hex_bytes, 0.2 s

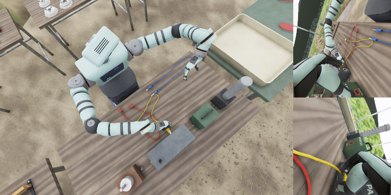R 51 900 113, 31 91 -28, 86 -14 49, 0, tips 14 29 90, 16 44 92, 6 37 56. L 197 691 398, 21 94 -27, 79 0 61, 81, tips 13 10 103, 18 -89 104, 3 -90 105. Base. Camera 944, -9 93 35, 100 10 0

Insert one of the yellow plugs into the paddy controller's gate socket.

7C3809813800800800FE58018197F18027F17F28007FF7EE800800800800800800000800800800800800800800800800800800800
